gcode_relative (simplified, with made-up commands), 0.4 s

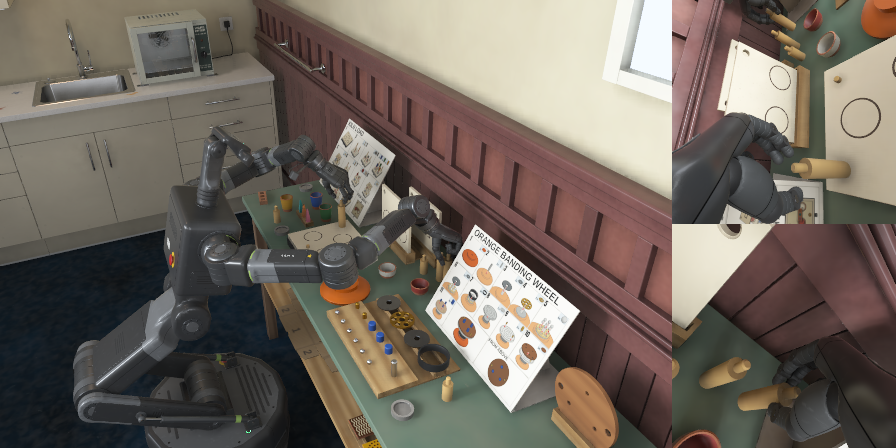R 738 -346 110, -2 -21 -98, 100 -9 0, 17, tips 16 32 124, 24 64 125, 6 64 125, -10 40 60, -21 39 54. L 564 91 162, 30 21 -93, -58 82 0, 34, tips 15 -22 124, 24 -71 125, 6 -71 125, -10 -40 65, -22 -40 58. Base. Camera -83 -1590 1120, 30 81 -51, 93 -37 -4

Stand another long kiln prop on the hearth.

T1 G91 G1 X-58.2 Y62.2 Z25.0 A0.0 B0.0 C0.0 S2.6
T1 M100 (thumb) -1.1 -10.5 5.2
T1 M100 (index) 1.0 4.6 2.2
T1 M100 (middle) -0.5 3.9 1.9
T1 M100 (ring) 0.1 0.9 -1.5
T1 M100 (little) -0.3 1.1 -1.8
T2 G91 G1 X1.4 Y56.4 Z15.9 A-1.4 B1.8 C-0.1 S68.9
T2 M100 (thumb) -0.1 16.3 0.0
T2 M100 (index) 0.0 -16.6 0.1
T2 M100 (middle) 0.0 -15.6 0.0
T2 M100 (little) 0.3 1.6 1.8
